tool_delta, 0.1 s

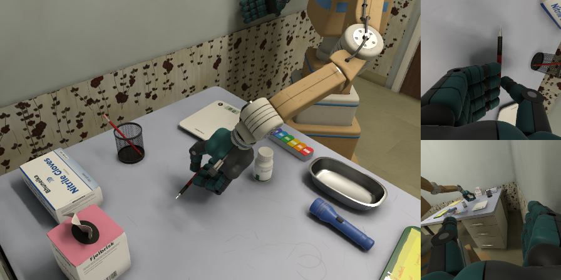R 257 520 1664, -55 7 -83, -78 33 54, 156, tips 0 -96 181, 43 93 184, 14 93 184, -14 93 184, -43 93 184. L 9 664 699, -43 87 25, -75 -50 42, 0, tips 0 35 183, 43 10 168, 14 10 168, -14 10 168, -43 10 168. Camera 714, 2 62 79, 100 -3 0

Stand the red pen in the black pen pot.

R500500500i500500500m500500500r500500500l500500500 L500499500500500500500t500492498i500503498m500503498r500503498l500503498
